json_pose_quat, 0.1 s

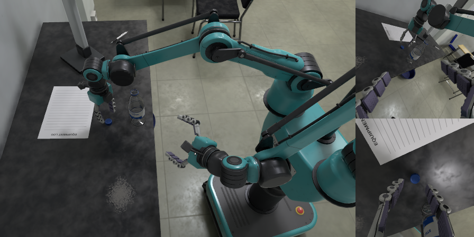R 743 -372 69, 0 0 -100, -76 -65 0, 56. L 533 -91 246, 37 -82 -43, -46 -56 68, 116. Camera 681 338 976, -20 -55 -81, -96 29 4
{"right": {"position": [0.743, -0.372, 0.069], "rotation": [0.002, -0.907, 0.421, 0.000], "gripper": 0.056}, "left": {"position": [0.533, -0.091, 0.246], "rotation": [0.451, 0.837, -0.121, 0.286], "gripper": 0.116}}

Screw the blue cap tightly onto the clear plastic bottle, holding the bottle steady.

{"right": {"position": [0.742, -0.371, 0.071]}, "left": {"position": [0.532, -0.091, 0.247]}}
